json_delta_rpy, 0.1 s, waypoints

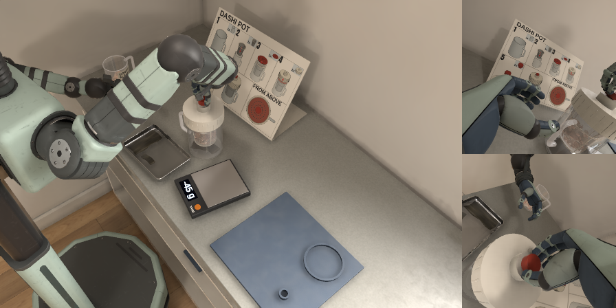R 507 -150 230, 1 0 -100, 21 98 0, 26, tips 12 21 104, 18 60 105, 3 59 105, -10 55 102. L 478 28 160, 14 -98 -17, -99 -14 0, 40, tips 13 -13 105, 18 -65 105, 4 -66 105, -10 -66 102. Base. Camera -142 -815 1130, 47 40 -78, 65 -76 0

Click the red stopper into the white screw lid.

{"right": {"position": {"x": 0.4, "y": 0.4, "z": -0.1}, "grip": 0.48, "thumb": {"thumb_x": 0.0, "thumb_y": -7.0, "thumb_z": 0.0}, "index": {"index_x": 0.0, "index_y": 6.0, "index_z": 0.0}, "middle": {"middle_x": 0.0, "middle_y": 6.0, "middle_z": 0.0}, "ring": {"ring_x": 0.0, "ring_y": 10.7, "ring_z": 0.0}}, "left": {"position": {"x": 0.0, "y": -0.7, "z": 0.1}, "rotation": {"roll": 0.0, "pitch": -0.1, "yaw": 0.1}, "thumb": {"thumb_x": 0.1, "thumb_y": -0.1, "thumb_z": 0.0}, "index": {"index_x": 0.0, "index_y": -0.1, "index_z": 0.0}, "middle": {"middle_x": -0.3, "middle_y": -0.5, "middle_z": 0.3}, "ring": {"ring_x": 0.0, "ring_y": 0.1, "ring_z": 0.0}}, "base": {"forward": 0.0, "left": -0.1, "turn_left": 0.0}}
